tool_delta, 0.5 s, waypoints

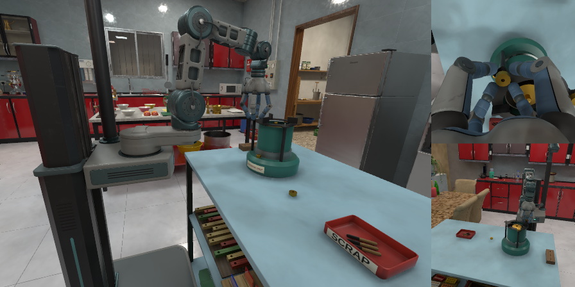R 178 138 899, 0 100 0, 94 0 -35, 34, tips 0 -27 157, 27 0 157, 0 27 157, -27 0 158. Base. Camera 374, 1 29 96, 100 -2 0

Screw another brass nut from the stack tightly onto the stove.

R500500500501500371501t500500500i500500500m500500500r500500500 B500500500
